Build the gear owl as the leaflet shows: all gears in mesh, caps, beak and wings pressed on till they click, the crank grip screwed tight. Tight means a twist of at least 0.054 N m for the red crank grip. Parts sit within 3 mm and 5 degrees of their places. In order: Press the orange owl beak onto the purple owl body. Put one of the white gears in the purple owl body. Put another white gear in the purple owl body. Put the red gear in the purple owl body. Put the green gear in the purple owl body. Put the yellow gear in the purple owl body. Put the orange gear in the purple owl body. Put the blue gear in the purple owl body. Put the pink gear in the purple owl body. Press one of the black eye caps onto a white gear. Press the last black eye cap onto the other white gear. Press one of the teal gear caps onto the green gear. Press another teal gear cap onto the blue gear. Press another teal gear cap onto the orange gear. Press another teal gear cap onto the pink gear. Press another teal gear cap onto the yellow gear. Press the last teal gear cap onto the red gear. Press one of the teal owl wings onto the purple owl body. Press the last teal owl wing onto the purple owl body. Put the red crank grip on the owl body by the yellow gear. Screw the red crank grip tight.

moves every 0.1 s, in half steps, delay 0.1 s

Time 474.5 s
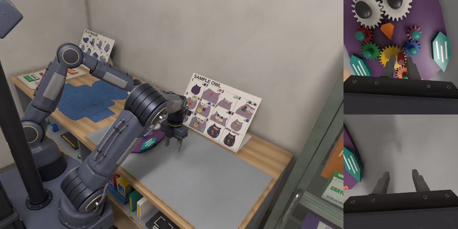C533 R513673450500600499580499439051e488579385 L467683496501600500559500419025e404582475

L498500498498376500500
L498498498500376498500
L498498500500376500500e525496456
L498498500500376500500
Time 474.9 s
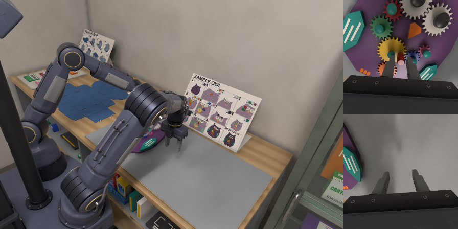C533 R513673450500600499580499439051e488579385 L467683496501600500600499494025e408580468

L498498500500378500500
L498500500500378498500
L498500498500378498500
L496498498498376500500
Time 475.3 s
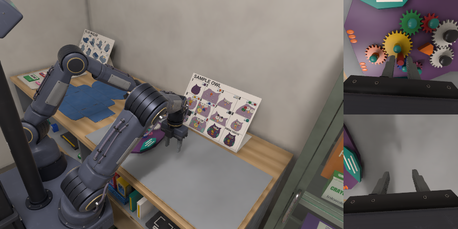C533 R513673450500600499580499439051e488579385 L467683496501600500569499573025e413580460

L496498498498380500500
L498498500500378500500
L498500500500404500475
L498500500500450500500
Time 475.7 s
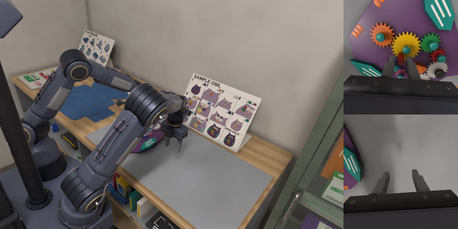C533 R513673450500600499580499439051e488579385 L467683496500600500489500599025e418582451

hold
L498498500
L498498500
hold
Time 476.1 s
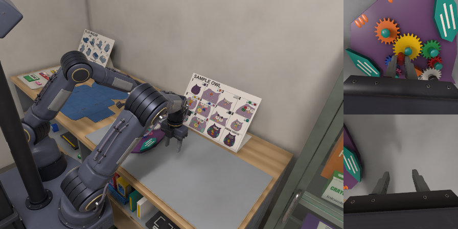C533 R513673450500600499580499439051e488579385 L467683496500600500477500597017e420583449

L498498500500526498500
L498498500500572500500
L498498500502608500500
L498500500502622500500
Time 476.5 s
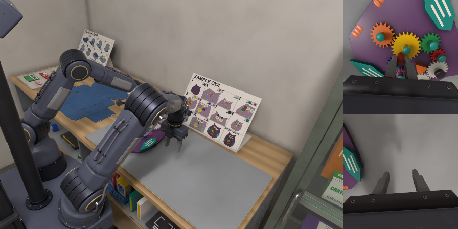C533 R513673450500600499580499439051e488579385 L467683496500600500509500600016e418582451

L498498500500624500500
L498498500500620500500
L498498500500622500500
L498500500500622500500
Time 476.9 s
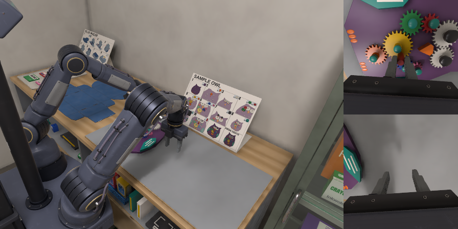C533 R513673450500600499580499439051e488579385 L467683496500600500583499556016e413580460

L498498500500622500500
L498500500500622500500
L498500500500620500500
L498500500500622500500
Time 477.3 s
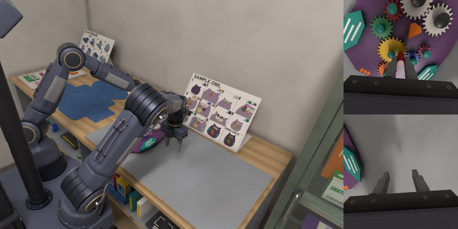C533 R513673450500600499580499439051e488579385 L467683496500600500596500473016e408580468

L498500500500622500500
L498500498500620500500
L498500498500622498500
L498500500500622498500
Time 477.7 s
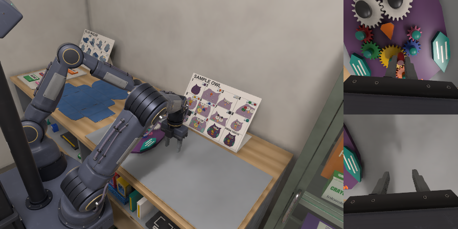C533 R513673450500600499580499439051e488579385 L467683496500600500541500409016e405582475

L498500500500622500500
L498502500502624500500
L498502500502622500500
L498502500500620500500
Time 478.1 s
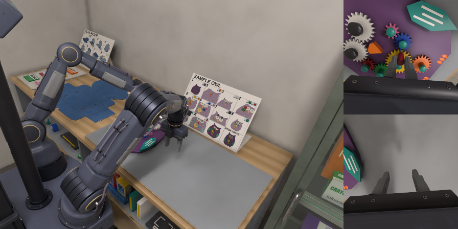C533 R513673450500600499580499439051e488579385 L467683496500600500456500410016e401584482

L498500500500622500500
L498500500500622498500
L498500498500622498500
L498500498500624500500
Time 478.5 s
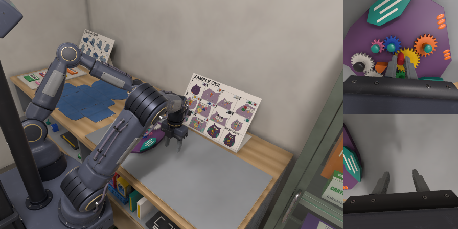C533 R513673450500600499580499439051e488579385 L467683496501600500403501475016e398587488

L498500498500596500500
L498500500500548500500
hold
hold
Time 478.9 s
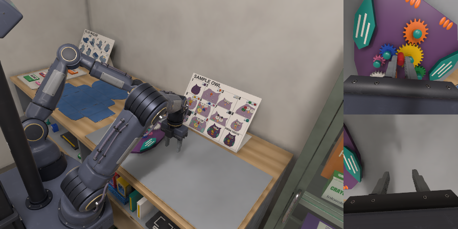C533 R513673450500600499580499439051e488579385 L467683496501600500404501529016e396590493

L498500500500500500510
L498500500500500500509
hold
hold
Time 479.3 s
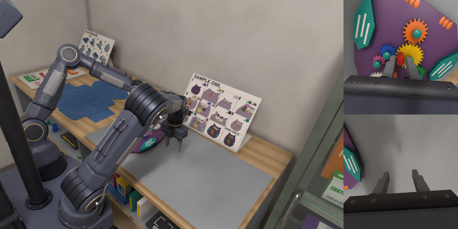C533 R513673450500600499580499439051e488579385 L467683496500600500404500529027e397590493

L498498498500492498500
L498498498500452500500
L498498498500410500500
L500498498500384500500
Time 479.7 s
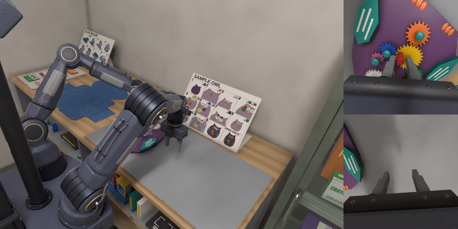C533 R513673450500600499580499439051e488579385 L467683496501600500400501508025e397590492

L498498500500380500500
L498498500500378500500
L498498500500380500500
L498500498498382500500
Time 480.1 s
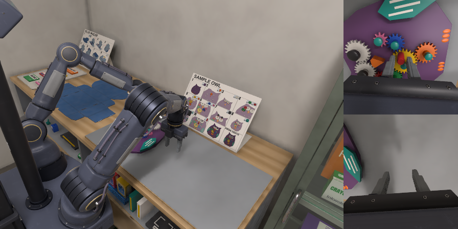C533 R513673450500600499580499439051e488579385 L467683496501600500428501430025e399586486

L498500498498380500500
L498498500500380500500
L498498500500382500500
L498498500500380500500
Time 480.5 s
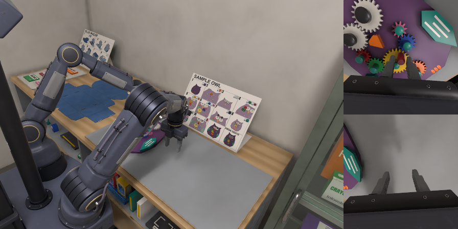C533 R513673450500600499580499439051e488579385 L467683496500600500505500400025e402583480

L498498500500380500500
L498498498500378500500
L498500498500380498500
L498500500500382498500
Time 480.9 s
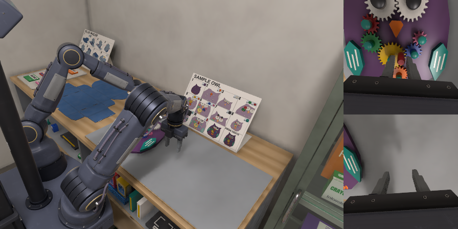C533 R513673450500600499580499439051e488579385 L467683496500600500579500439025e406581473

L498498500498378500500
L498498500498378500500
L498500498500378500500
L498498498500382500500
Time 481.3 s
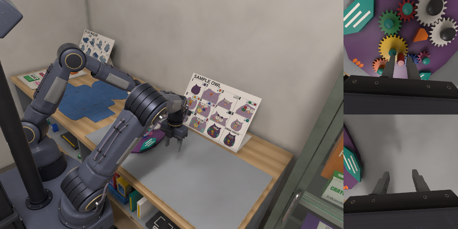C533 R513673450500600499580499439051e488579385 L467683496501600500598499521025e409580466

L498498498500382500500
L498498500500380500500
L498500500500388498475
L498500500500428498500
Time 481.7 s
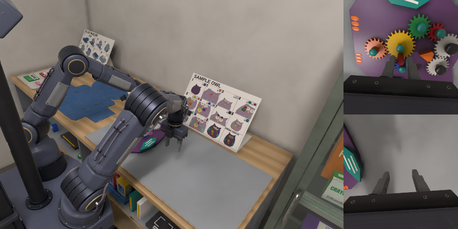C533 R513673450500600499580499439051e488579385 L467683496500600500549500587025e414581458

hold
hold
hold
L496498500500500500500
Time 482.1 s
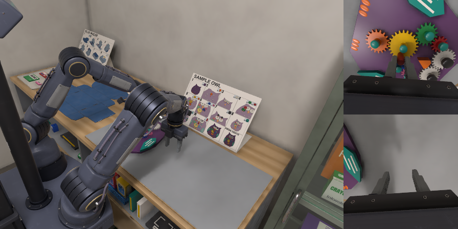C533 R513673450500600499580499439051e488579385 L467683496501600500529500596017e416581455

L496498500500508500500
L498498500500546500500
L498500500500588500500
L498498500500610500500
L498498500502616500500
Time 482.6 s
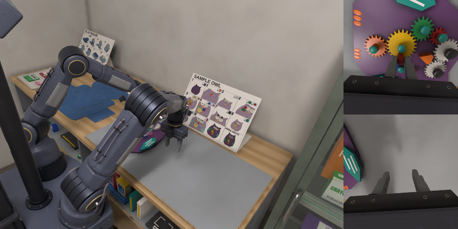C533 R513673450500600499580499439051e488579385 L467683496501600500557500582016e414581458

L498498500502618500500
L498498500500616500500
L498500500500616500500
L498500500500616500500
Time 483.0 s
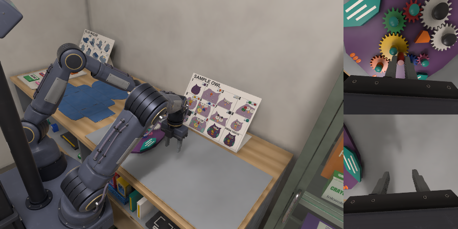C533 R513673450500600499580499439051e488579385 L467683496501600500599499512016e409580466

L498500500502616500500
L498500500502614500500
L498500500500616500500
L498500500500616500500
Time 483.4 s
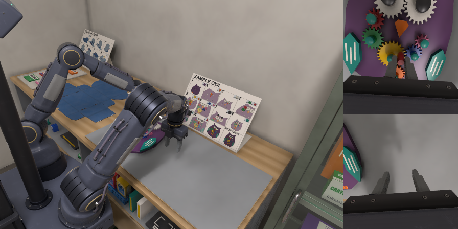C533 R513673450500600499580499439051e488579385 L467683496500600500576500435016e406581473

L498500500500618500500
L498500500500614498500
L500500500500588498500
L500500500500564498500
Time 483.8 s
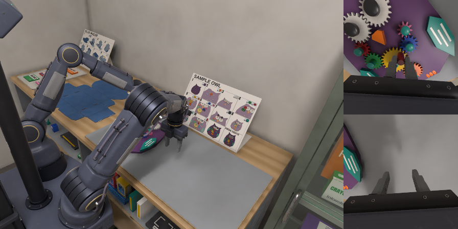C533 R513673450500600499580499439051e488579385 L467683496500600500504500400016e402583480

L500500500500550500500
L502500502500548500500
L502500502502550498500
L502500504502546496500
